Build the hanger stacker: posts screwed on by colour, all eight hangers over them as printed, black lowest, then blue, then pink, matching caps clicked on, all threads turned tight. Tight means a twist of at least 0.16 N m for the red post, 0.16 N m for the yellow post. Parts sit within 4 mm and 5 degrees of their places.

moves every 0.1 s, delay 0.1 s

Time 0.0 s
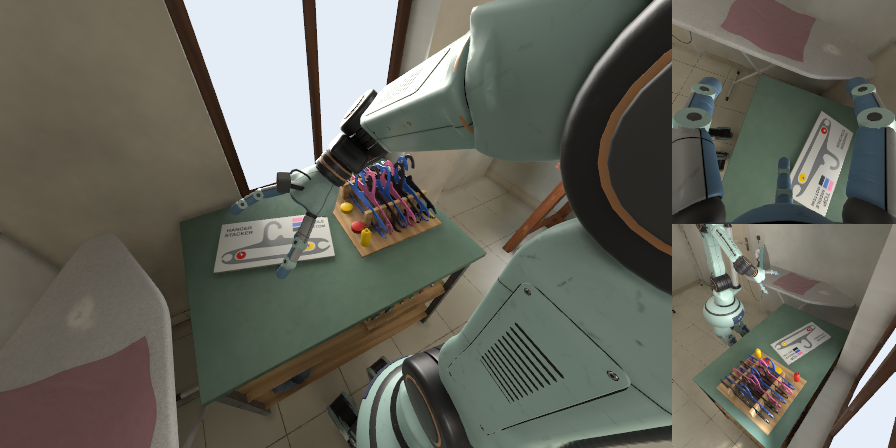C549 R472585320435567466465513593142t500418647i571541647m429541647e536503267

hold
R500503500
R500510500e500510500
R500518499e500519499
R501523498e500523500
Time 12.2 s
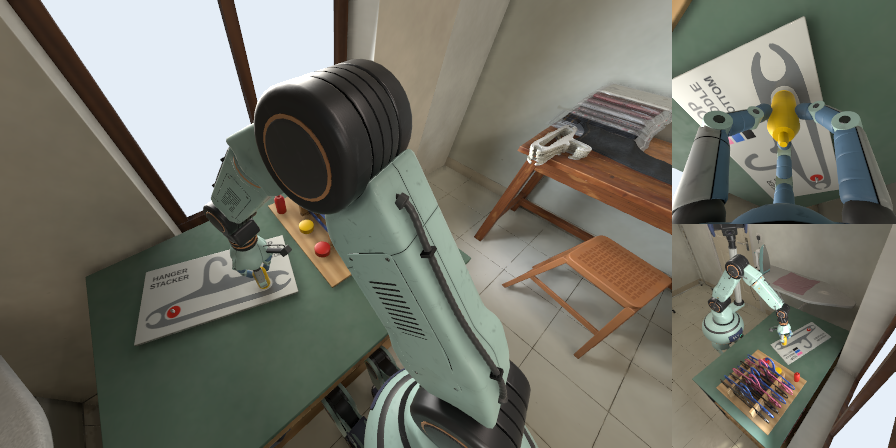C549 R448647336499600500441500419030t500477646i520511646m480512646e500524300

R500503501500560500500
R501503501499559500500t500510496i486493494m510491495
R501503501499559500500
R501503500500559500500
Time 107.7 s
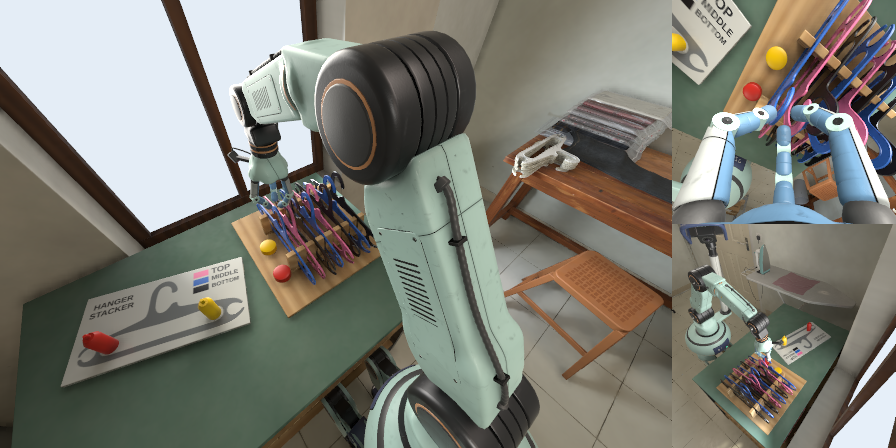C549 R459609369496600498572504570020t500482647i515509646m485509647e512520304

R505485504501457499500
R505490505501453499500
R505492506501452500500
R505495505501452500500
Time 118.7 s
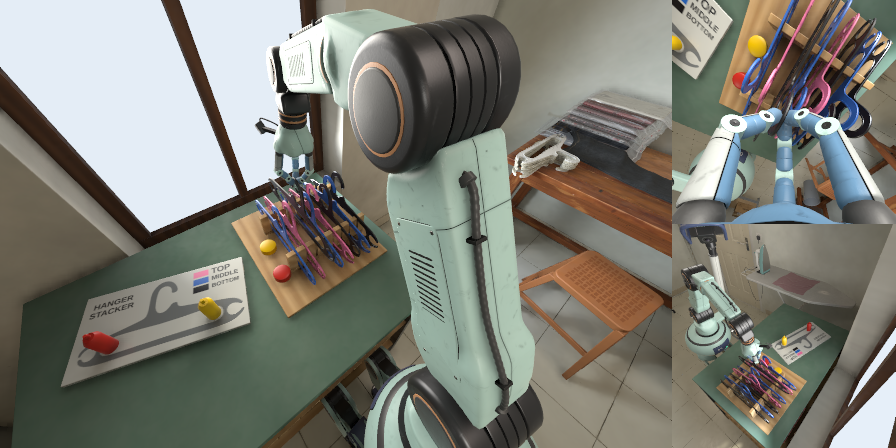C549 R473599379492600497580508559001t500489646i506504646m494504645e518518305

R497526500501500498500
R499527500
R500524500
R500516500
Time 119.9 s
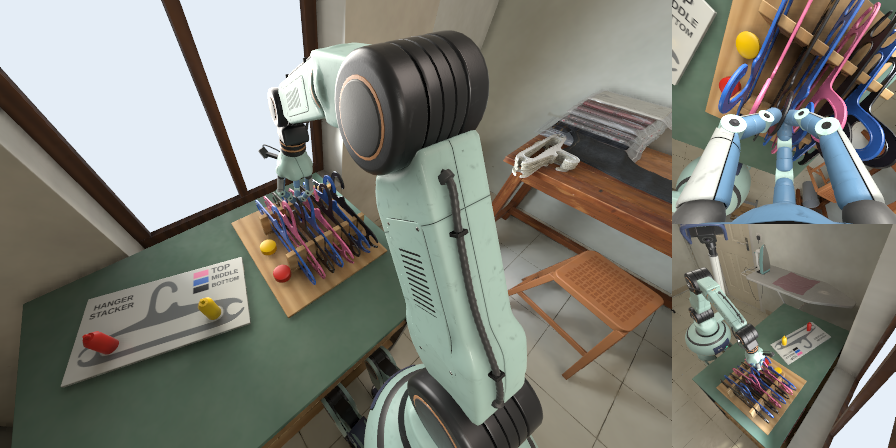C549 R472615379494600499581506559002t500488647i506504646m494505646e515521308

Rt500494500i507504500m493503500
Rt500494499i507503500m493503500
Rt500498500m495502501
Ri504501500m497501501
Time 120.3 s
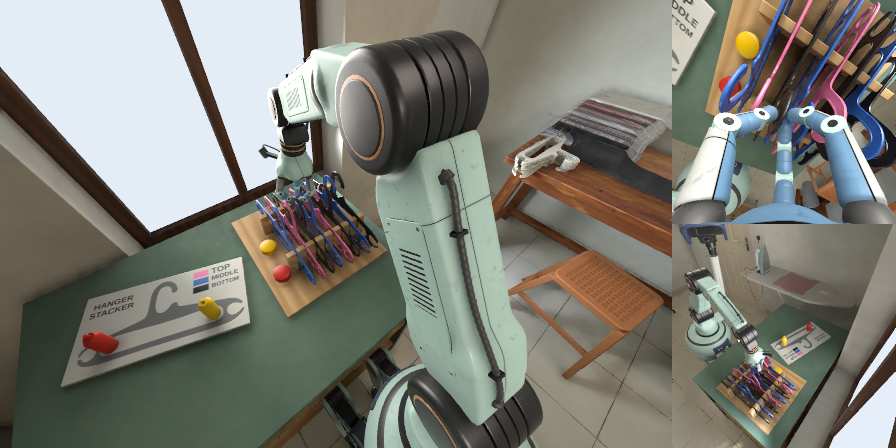C549 R472615379494600499581506559015t500482646i512508646m488508646e515521308

R500499500
R500496500
R500491501500496500500
R501484501501491500500
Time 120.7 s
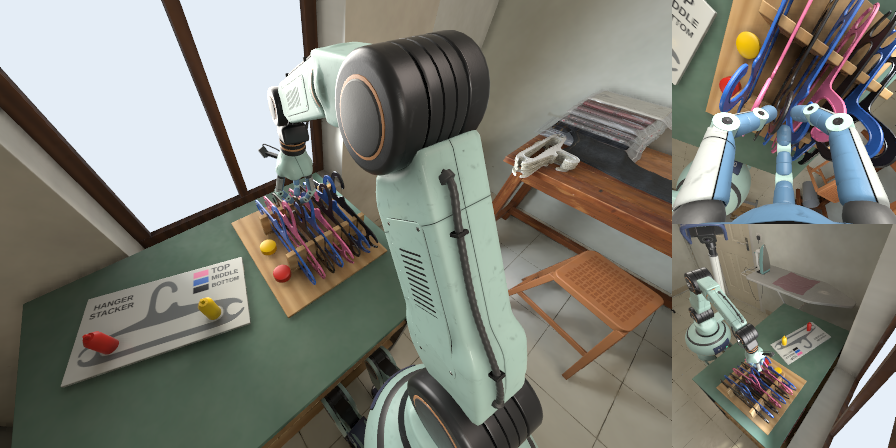C549 R472614379494600499581506559019t500482647i515509646m485508647e516520308

R502480502501482500500
R503478502501472499500
R503481503502463499500
R504485504502456499500
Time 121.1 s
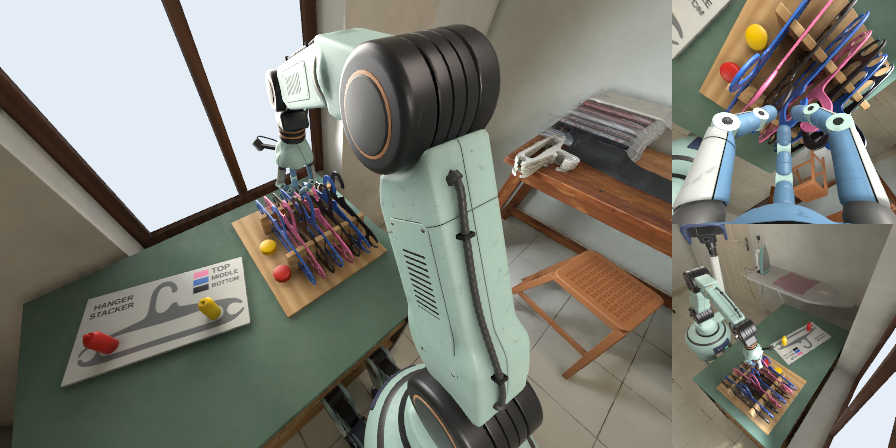C549 R473606379495600498562504578019t500482647i516509646m485508647e517519306

R504489505502452498500
R504494505501452498500
R504495505501451499500
R505496505501452499500
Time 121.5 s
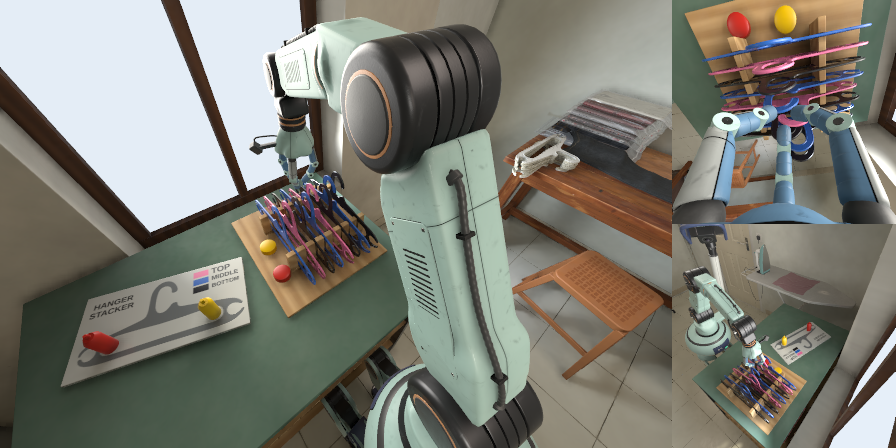C549 R475601381498600498497502600019t500482647i516509646m485508647e517520307

R505497505501452499500
R504497506501451498500
R504497506501451498500
R505498506500452498500
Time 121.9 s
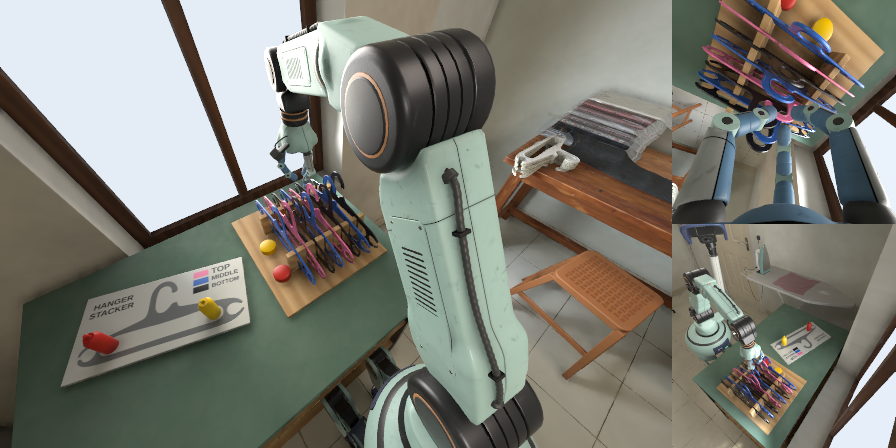C549 R477599384500600499431501572019t500482647i516509646m485508647e516520308

R505499506500452498500
R504499506500451498500
R504503506500452498500
R504508506499454498500
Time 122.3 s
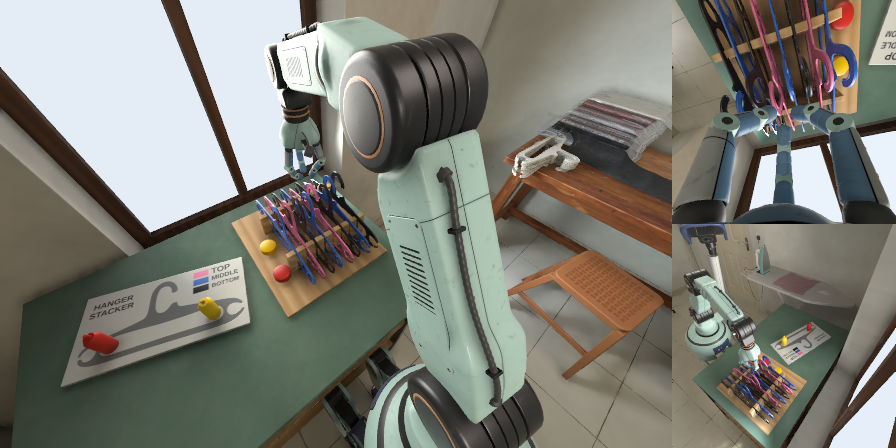C549 R479599386503600500400503508019t500482647i516509646m485508647e516521310

R504512505499459498500
R504515504500468499500
R503516503500478499500
R502514501500488499500
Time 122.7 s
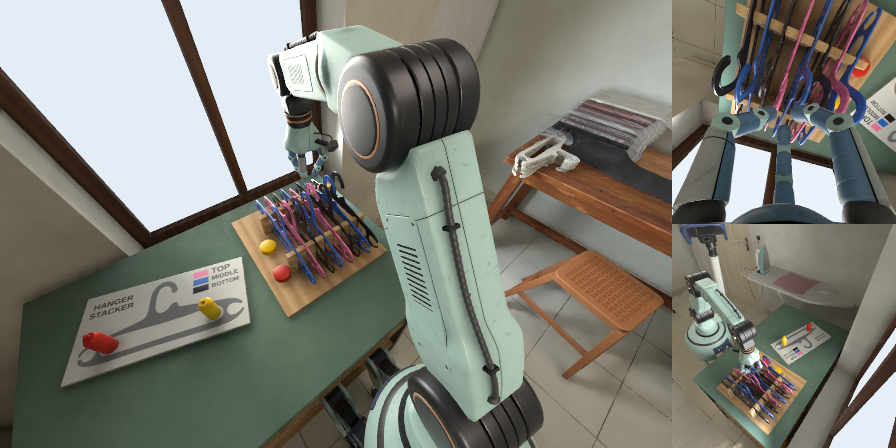C549 R481604389505600501414505450019t500482647i516509646m485508647e516523311

R500509500500495499500
R500504500500498500500
hold
hold
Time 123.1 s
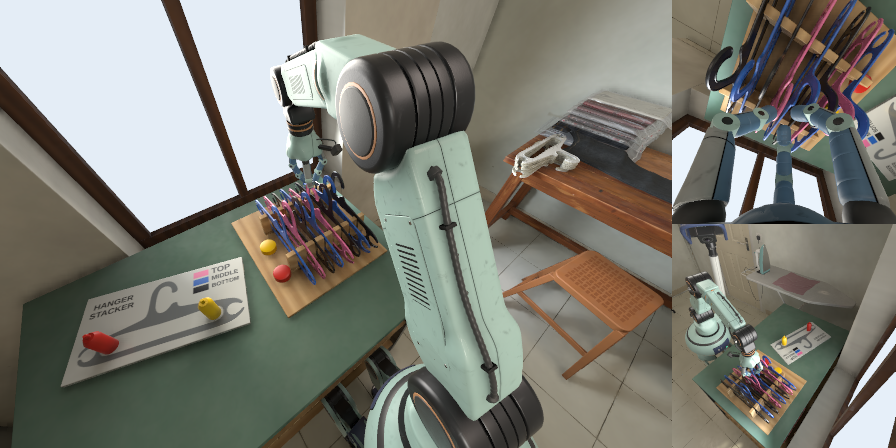C549 R481608389506600501421506440019t500482647i516509646m485508647e515523312

hold
R500504499
R500509498
R500513498
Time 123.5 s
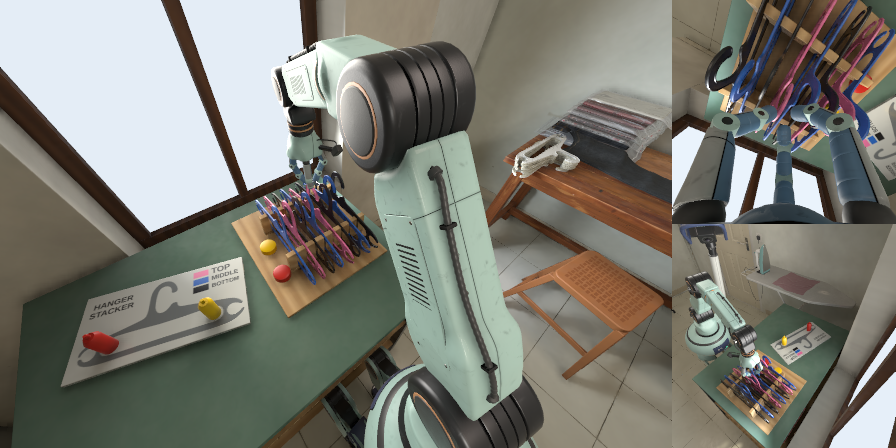C549 R481608389506600502420505440019t500482647i516509646m485508647e515523312

R501515499501500500500
R501512500
R500508500
R500504500
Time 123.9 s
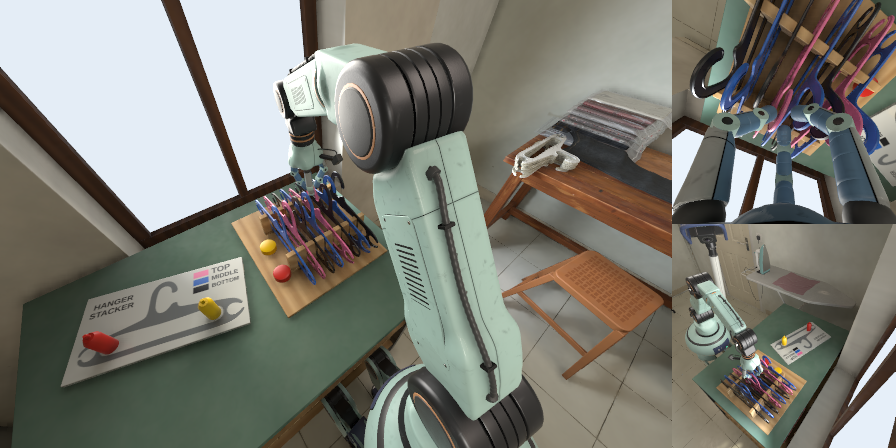C549 R482614388506600502420506440019t500482647i516509646m485508647e515524312

hold
hold
Rt500505500i496498500m504498500
hold
Rt500505500m505497500
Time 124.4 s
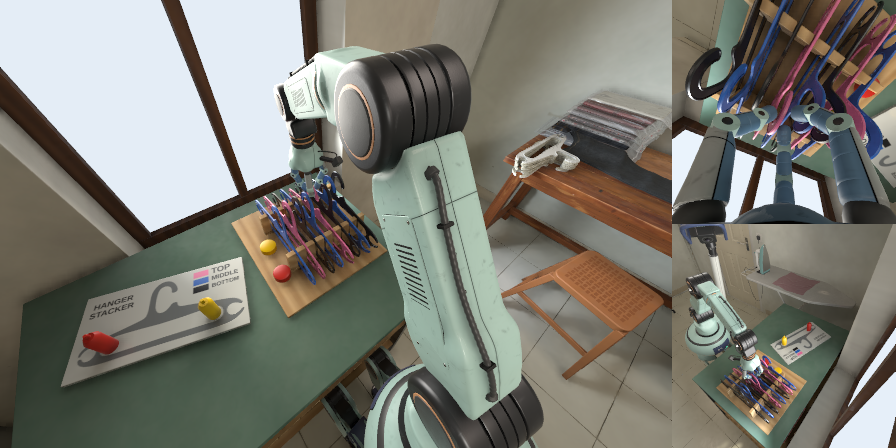C549 R482615388506600502420506440018t500483647i515508646m486508647e515524313

Rt500505500i496498500m505497500
Rt500505500i496498500m505497500
Rt500500499i496498500m500500499
Rt500499499i496497500
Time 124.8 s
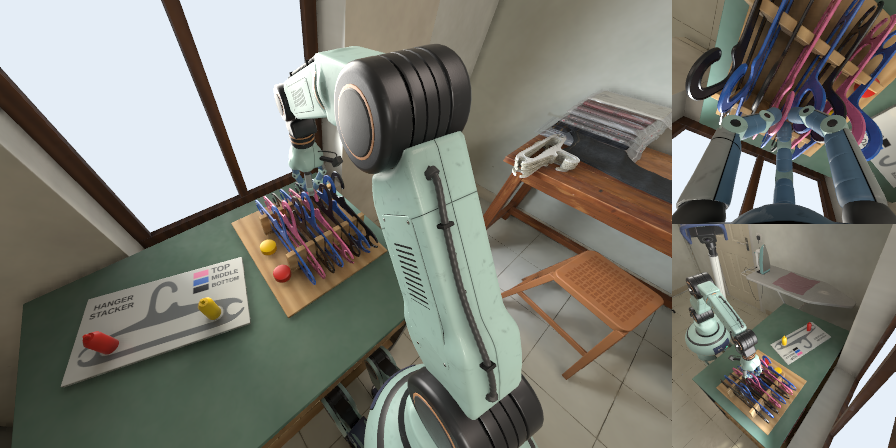C549 R482615388506600502420506440007t500488647i511507647m491506648e515524313

Ri495497500
Ri495497500
Rt500503499i497497498m503498499
Rt500508496i492494493m509494495
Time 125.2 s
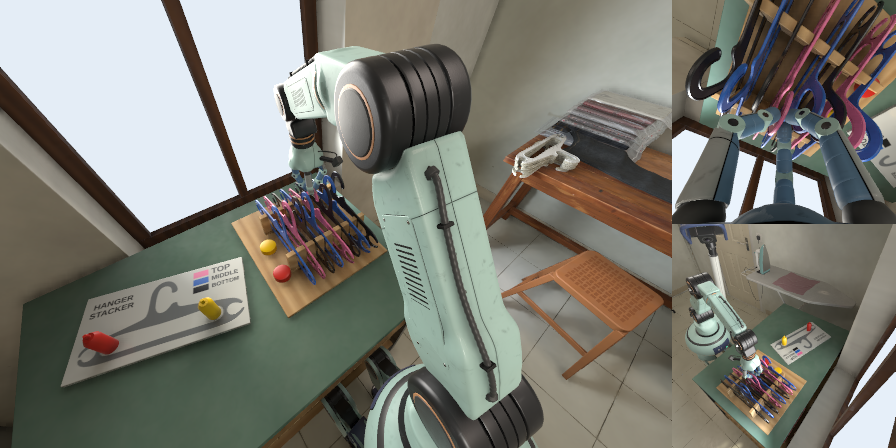C549 R482615388506600502420506440006t500486647i507505648m490506646e515524313

Rt500513494i487491489m514491491
Rt500513493i486491489m514492491
R500497500
R500493500
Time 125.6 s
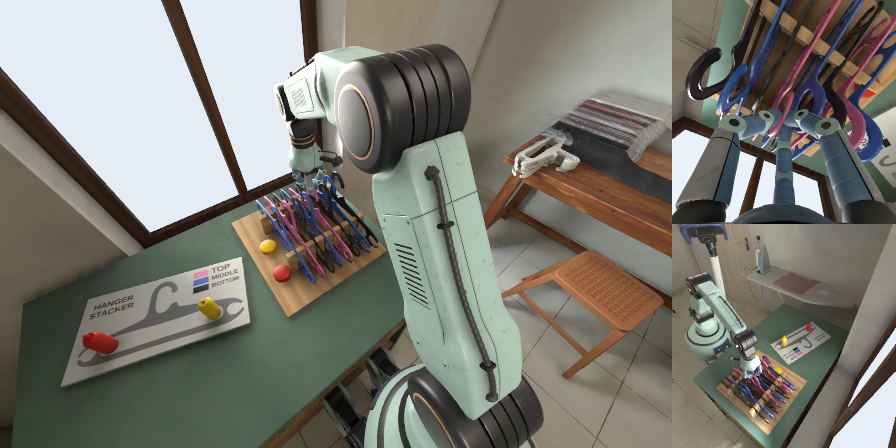C549 R482615388506600502420506440001t500489646i505504645m493504645e515524313

R500484500
R500474500
R500463500
R500453500
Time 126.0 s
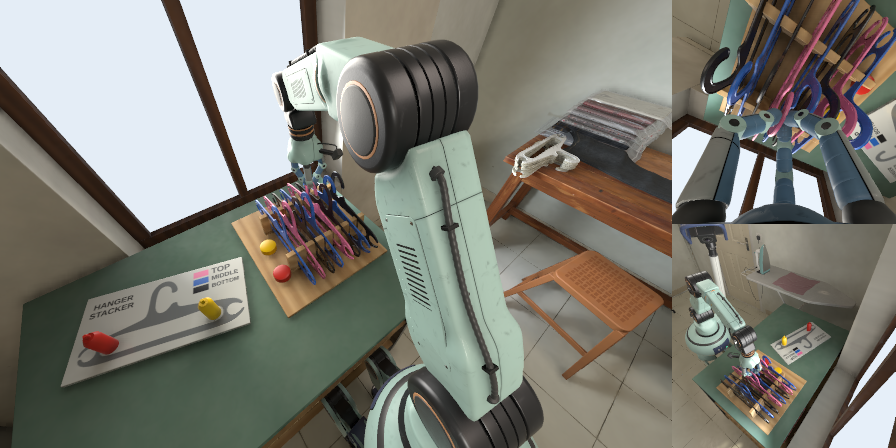C549 R482608389506600503420506440001t500489646i505504645m493504645e516523311

R500445500
R500443500499501500500
R500442500500505500500
R501446499500510500500
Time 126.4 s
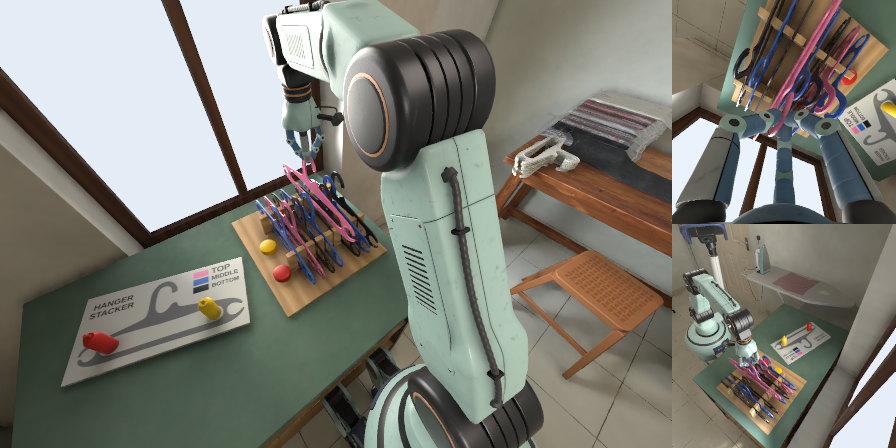C549 R482585389505600502420506440001t500489646i505504645m493504645e517521309

R502454498500520501500
R502466498500530502500
R502480499500538502500
R503489499500545502500
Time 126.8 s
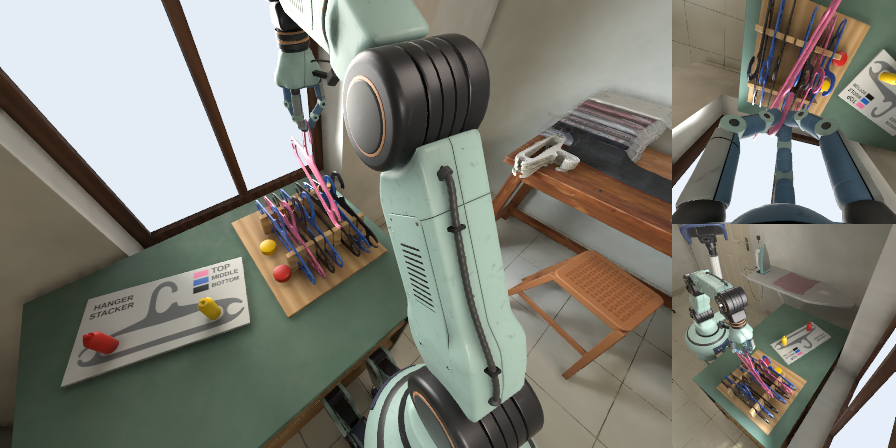C549 R482565388504600502406505466001t500489646i505504645m493504645e517522311

R503494499499548502500
R502497499499549502500
R502499499499549502500
R502500499499550502500
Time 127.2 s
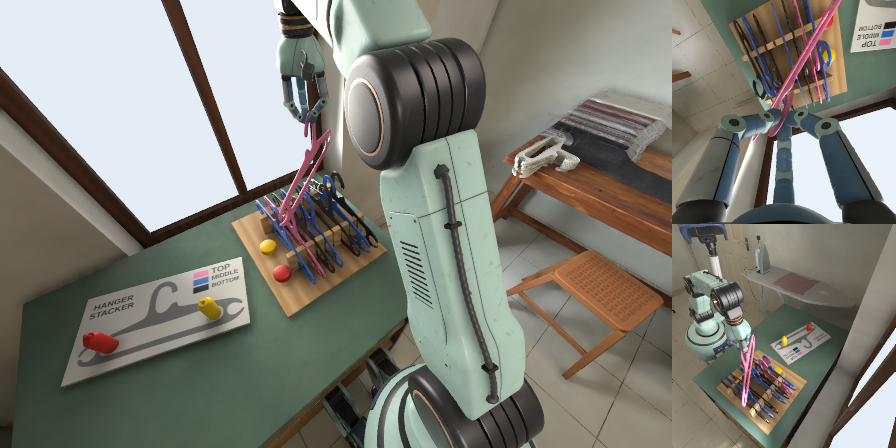C549 R483562388502600499406502535001t500489646i505504645m493504645e517523312

R502500499499549501500
R502500500499548501500
R501500500499549502500
R501501500498550502500
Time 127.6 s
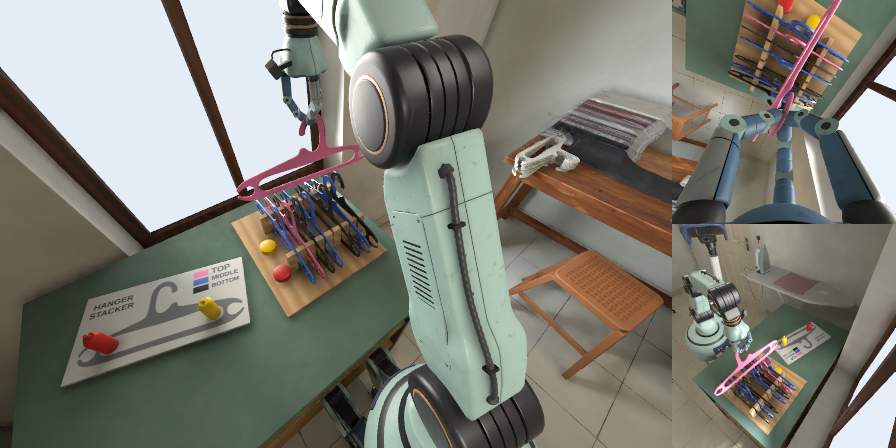C549 R484562387499600498455502589001t500489646i505504645m493504645e519522312

R502502500498549501500
R502504501498548501500
R502508501497547501500
R501513501497544501500
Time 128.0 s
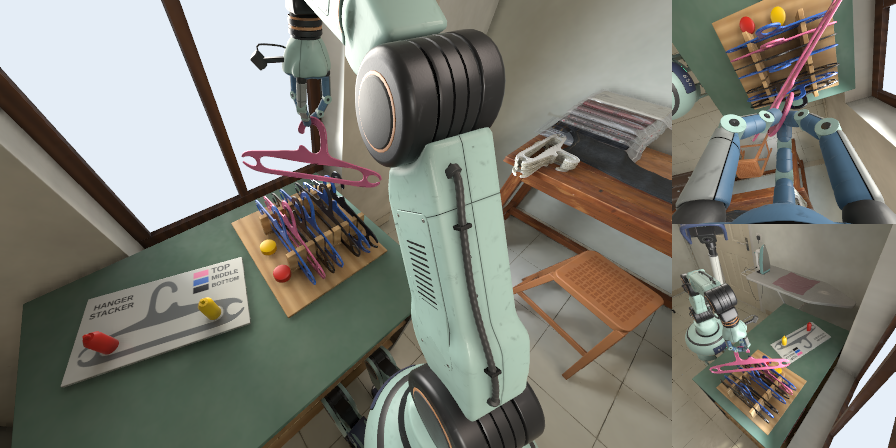C549 R484563387495600498528504596001t500489646i505504645m493504645e520521311

R500523501498537501500
R500533501498528501500
R500542501499517501500
R500546501500508500500
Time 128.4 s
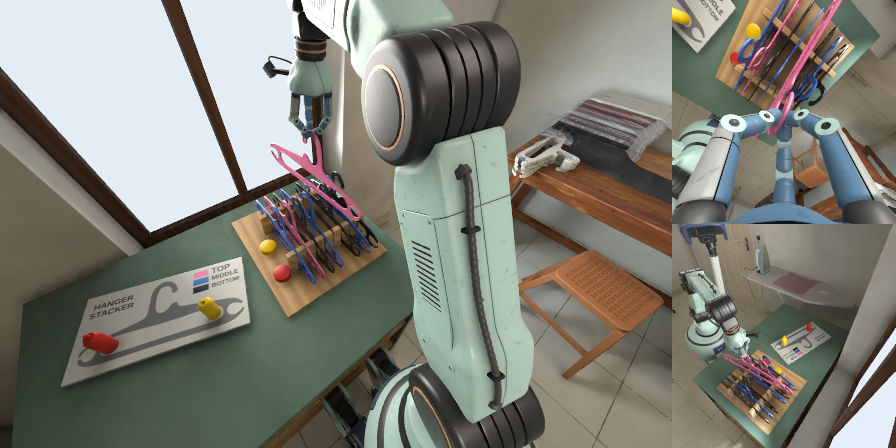C549 R485572388493600497575508566001t500489646i505504645m493504645e521519309

R501541500500503500500
R501533499
R500523499
R500513500
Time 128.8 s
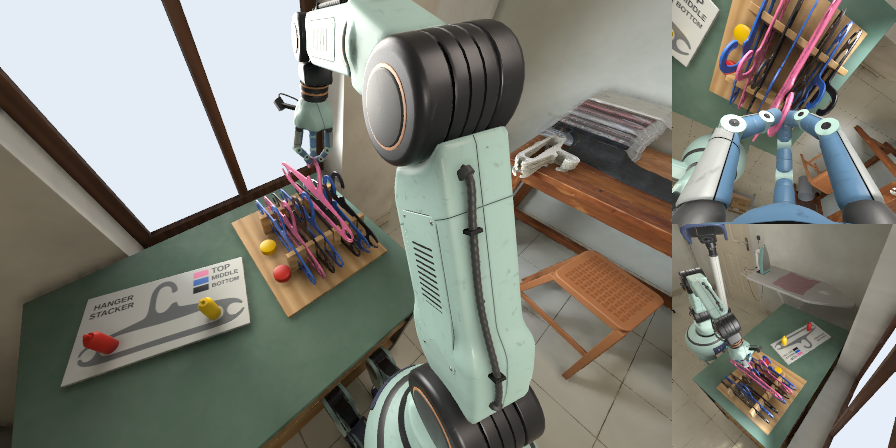C549 R485590388492600497580508560001t500489646i505504645m493504645e521519308

R500506500
hold
hold
hold
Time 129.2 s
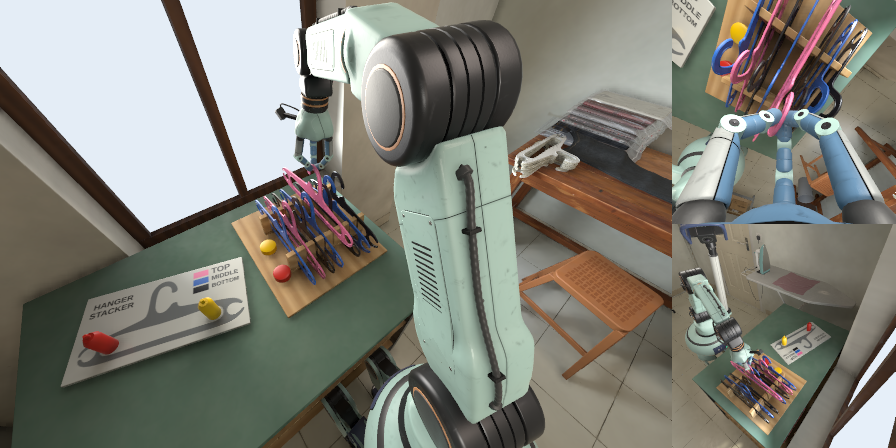C549 R485594388492600497579508560001t500489646i505504645m493504645e521519309

R502502502
R504505503500501500500
R504506502
R501506501
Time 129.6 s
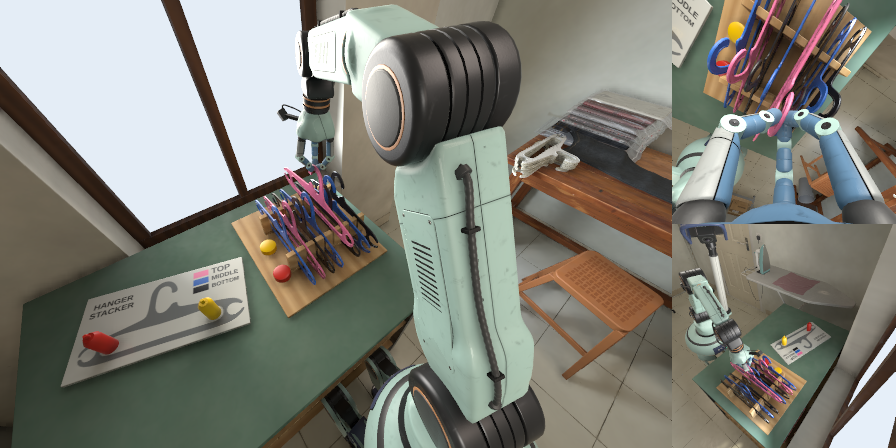C549 R486596388492600497580508560001t500489646i505504645m493504645e521519309

R500506500
R500506500
hold
R500501500
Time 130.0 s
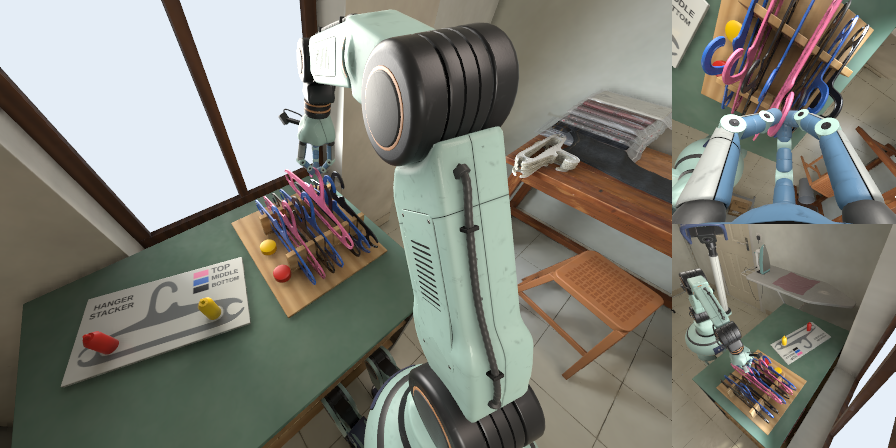C549 R486598389492600497580508560001t500489646i505504645m493504645e521520309

hold
hold
R499506500501500499500
R497514499
R496522499501500498500
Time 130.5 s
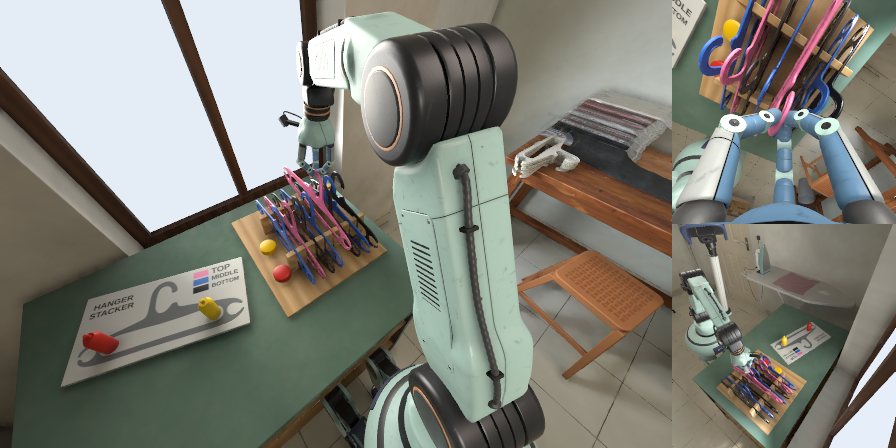C549 R486600389493600498580507560001t500489646i505504645m493504645e521520309

R496528499501500498500
R497529500501500499500
R498526501
R500518500t500506497i489495493m510495494
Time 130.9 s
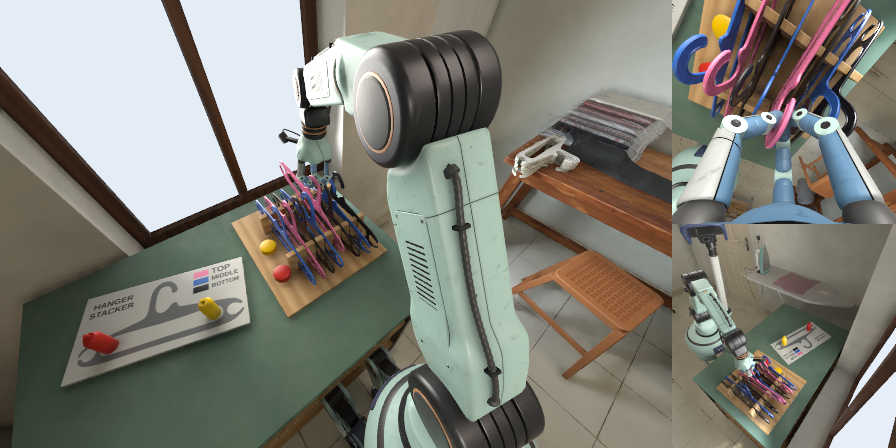C549 R485611388495600499580505560000t500492644i504502644m493502644e519521311

R500510500t500502499i494497497m506498498
R500504500t500495502i499500502m501501502
R500501500m501501502
Rm503500501
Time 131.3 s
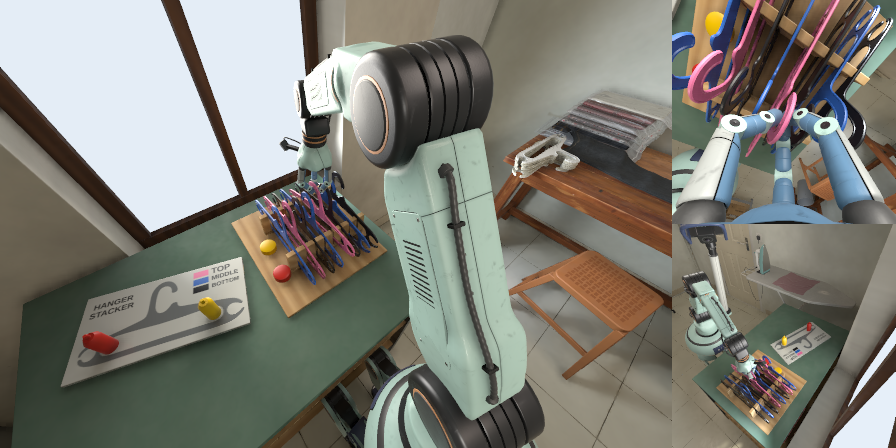C549 R485615388495600499580505560001t500489646i506503647m493503646e519522312

Rt500500501i498499499m501500500
Rt500503499i495498497m504499498
R500500500t500501499i498500498m501500498
Rt500497500i505503499m496503499
Rt500494500i509506499m492506500
